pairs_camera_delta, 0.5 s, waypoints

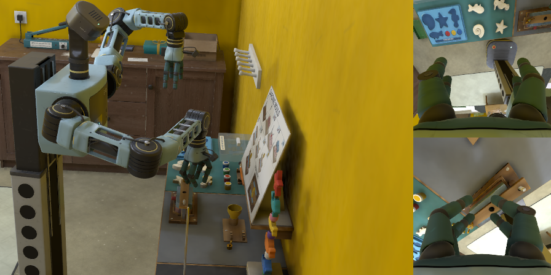R -36 145 1902, -3 91 40, -67 28 -69, 28, tips 19 -22 131, 19 22 131, -19 23 131, -19 -22 131. L -126 -215 2084, -7 92 40, -12 39 -91, 112, tips 19 66 131, 19 -66 131, -19 -66 131, -19 66 131. Base. Camera 1011, 6 -92 -40

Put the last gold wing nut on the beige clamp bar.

R: position x=+56 y=+53 z=-114 rotation rx=-0.3 ry=-54.5 rz=-27.2 grip=+1 thumb thumb_x=+0 thumb_y=+0 thumb_z=+0 index index_x=+0 index_y=+1 index_z=+0 middle middle_x=+0 middle_y=+0 middle_z=+0 ring ring_x=+0 ring_y=+0 ring_z=+0 | L: position x=+0 y=+0 z=+1 rotation rx=+0.1 ry=+0.0 rz=+0.0 | base forward=+0 left=+0 turn_left=+0.0
